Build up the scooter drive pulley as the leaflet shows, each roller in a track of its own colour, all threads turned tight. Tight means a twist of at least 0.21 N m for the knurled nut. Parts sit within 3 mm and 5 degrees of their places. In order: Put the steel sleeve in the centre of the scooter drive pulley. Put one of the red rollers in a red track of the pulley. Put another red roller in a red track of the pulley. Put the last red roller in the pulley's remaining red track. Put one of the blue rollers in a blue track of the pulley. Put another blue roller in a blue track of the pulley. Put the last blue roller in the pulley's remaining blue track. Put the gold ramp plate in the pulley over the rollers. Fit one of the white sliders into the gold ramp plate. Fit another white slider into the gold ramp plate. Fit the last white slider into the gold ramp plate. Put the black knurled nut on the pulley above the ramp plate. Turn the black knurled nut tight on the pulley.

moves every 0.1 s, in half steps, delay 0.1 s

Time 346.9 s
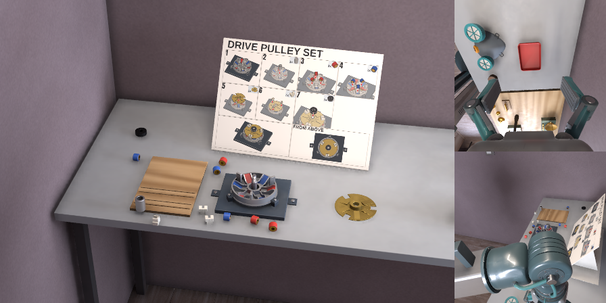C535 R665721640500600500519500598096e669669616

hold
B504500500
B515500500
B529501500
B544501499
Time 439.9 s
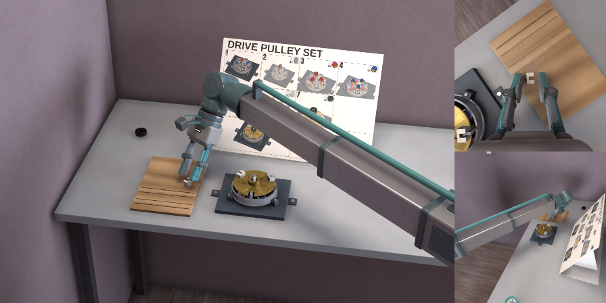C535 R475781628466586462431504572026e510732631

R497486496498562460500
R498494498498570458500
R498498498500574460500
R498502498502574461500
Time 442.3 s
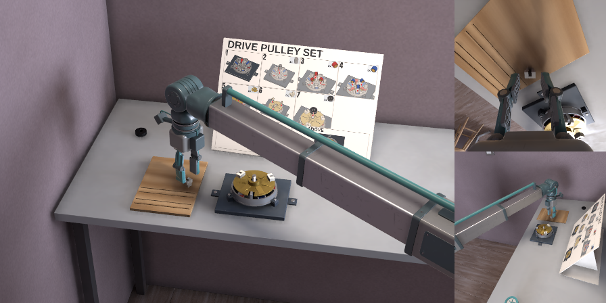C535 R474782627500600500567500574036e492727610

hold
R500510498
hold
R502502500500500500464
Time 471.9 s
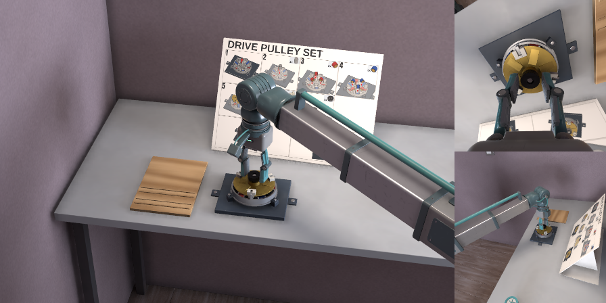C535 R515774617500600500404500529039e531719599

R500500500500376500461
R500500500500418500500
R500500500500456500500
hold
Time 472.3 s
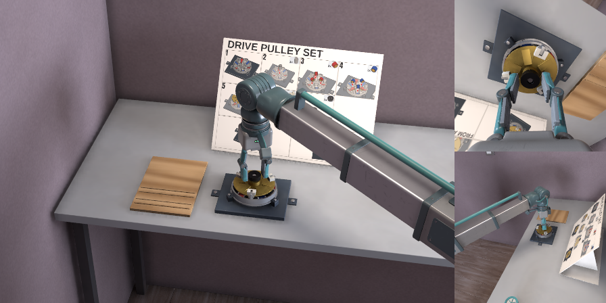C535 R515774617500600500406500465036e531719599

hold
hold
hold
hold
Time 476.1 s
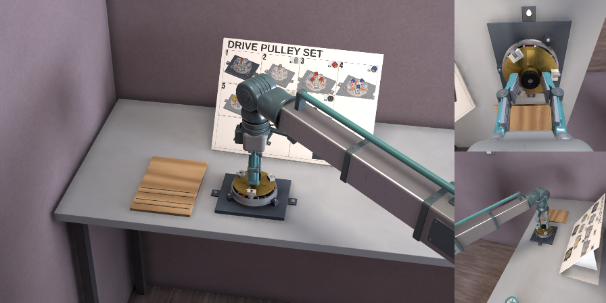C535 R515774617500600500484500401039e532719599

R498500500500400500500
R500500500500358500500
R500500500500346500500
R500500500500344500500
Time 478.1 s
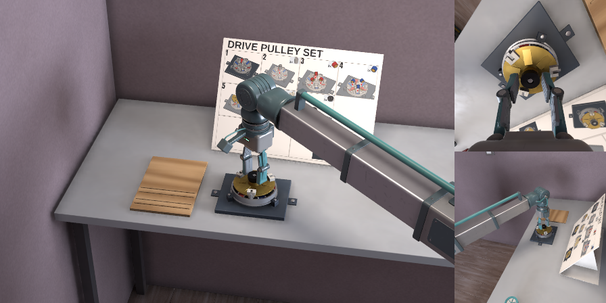C535 R515774617500600500419500559039e531719599

R500500500500346500500
R500500500500358500500
R500500500500376500461
R500500500500418500500
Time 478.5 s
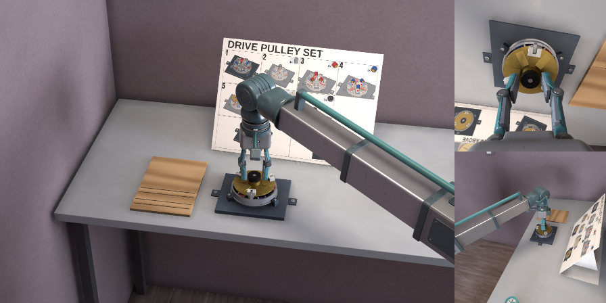C535 R515774617500600500402500481039e531719599

R500500500500456500500
hold
hold
hold
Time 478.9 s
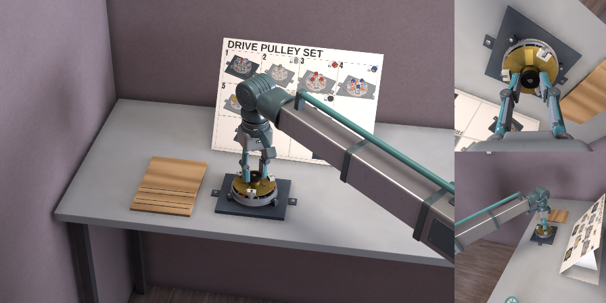C535 R515774617500600500407500462031e531719599

hold
hold
R500500500500550500500
R500500500500600500500
R500502500500642500500
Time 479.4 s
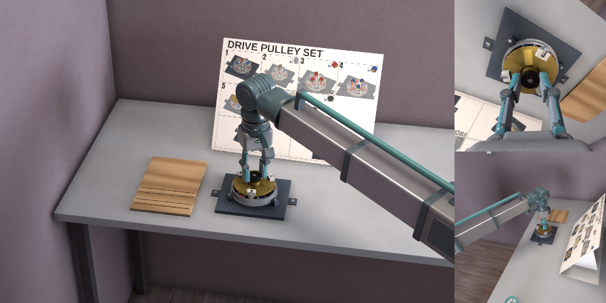C535 R515774617500600500401500483031e531719599

R500502500500652500500
R500502500500656500500
R500502500500656500500
R500502500500656500500
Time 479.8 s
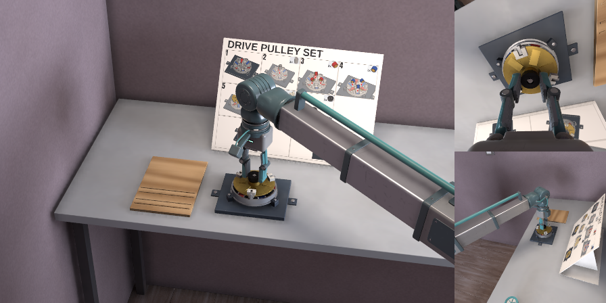C535 R515774617500600500424500565031e531720599

R500502500500656500500
R500502500500656500500
R500502500500658500500
R500502500500658500500
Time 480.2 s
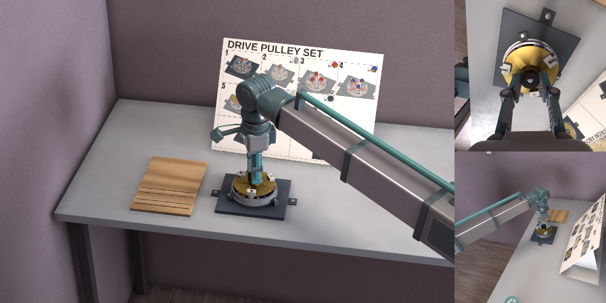C535 R515774617500600500503500600031e531720599

R500502500500658500500
R500502500500656500500
R500502500500656500500
R500502500500656500500
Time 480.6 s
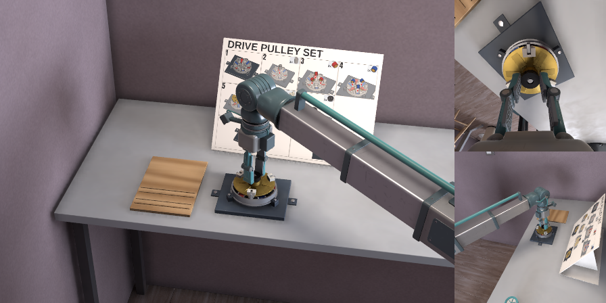C535 R515774617500600500580500560031e532720599

R500502500500656500500
R500500500500658500500
R500500500500658500500
R500500500500658500500
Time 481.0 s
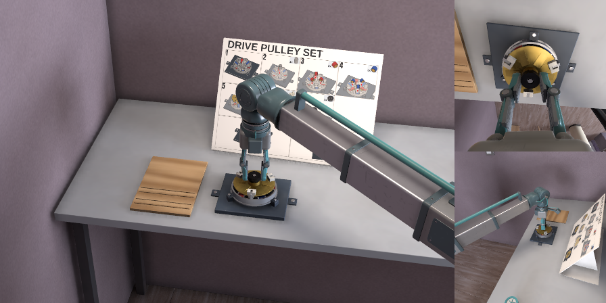C535 R515774617500600500597500474031e532720599

R500500500500656500500
R500500500500656500500
R500500500500654500500
R500500500500642500500
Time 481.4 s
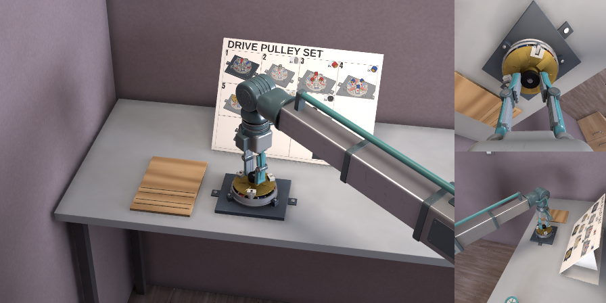C535 R515774617500600500540500409031e531720599

R500500500500622500500
R500500500500582500500
R500500500500544500510
R500500500500516500508
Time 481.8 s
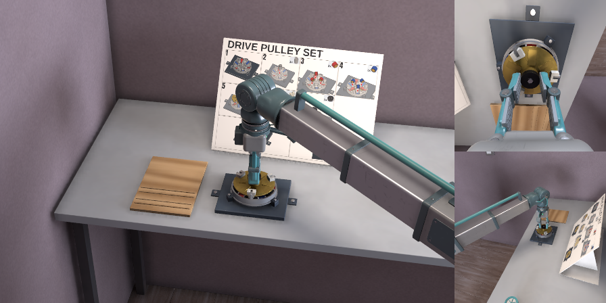C535 R515774617500600500486500401031e531720599

hold
hold
hold
hold
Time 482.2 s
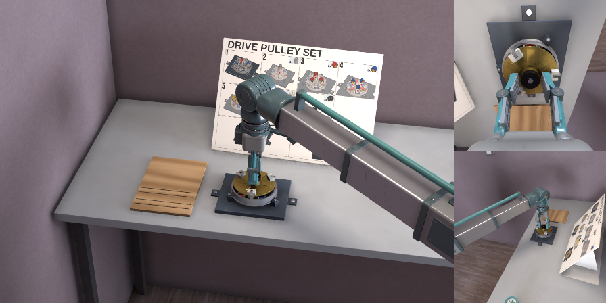C535 R515774617500600500484500401039e531720599

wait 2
R500500500500450500500
R500500500500400500500
R500500500500360500500
R500500500500348500500
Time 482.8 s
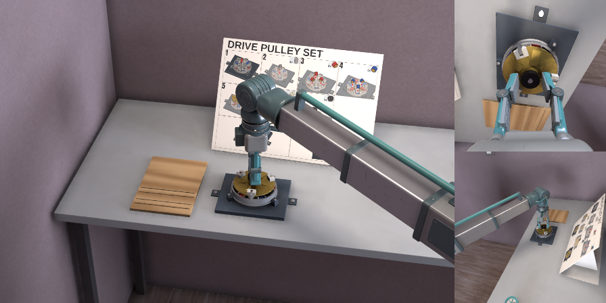C535 R515774617500600500527500404039e531720598

R500500500500344500500
R500500500500342500500
R500500500500342500500
R500500500500344500500
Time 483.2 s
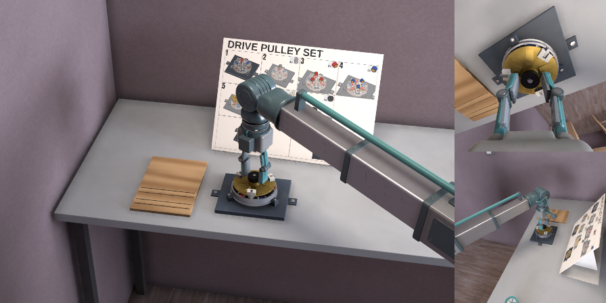C535 R515774617500600500592500461039e532720598

R500500500500344500500
R500500500500344500500
R500500500500344500500
R500500500500344500500
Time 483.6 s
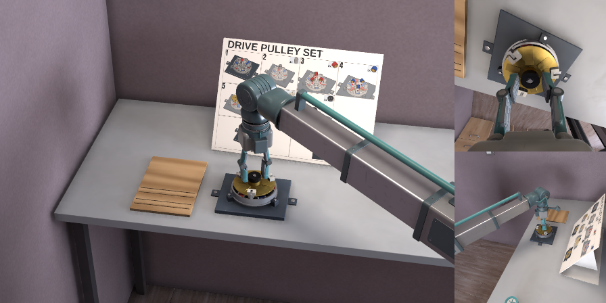C535 R515774617500600500588500547039e532720599

R500500500500344500500
R500500500500344500500
R500500500502342500500
R500500500502342500500
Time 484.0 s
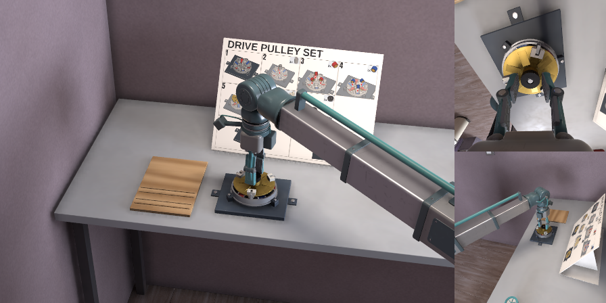C535 R515774617500600500518500598039e532720599

R500500500502344500500
R500500500500344500500
R500500500500344500500
R500500500500344500500
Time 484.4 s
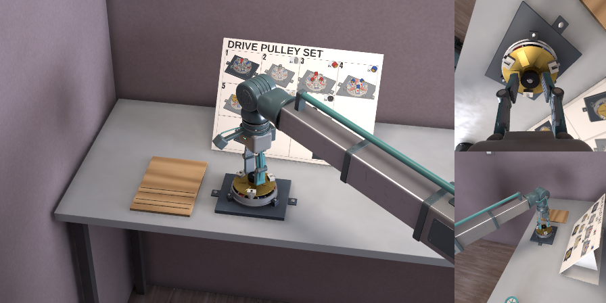C535 R515774617500600500434500576039e532720599

R500500500500344500500
R500500500500344500500
R500500500500346500500
R500500500500356500461
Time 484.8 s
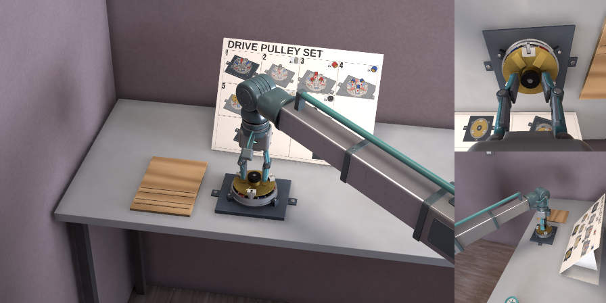C535 R515774617500600500400500496039e532720599

R500500500500398500500
R500500500500444500500
hold
hold
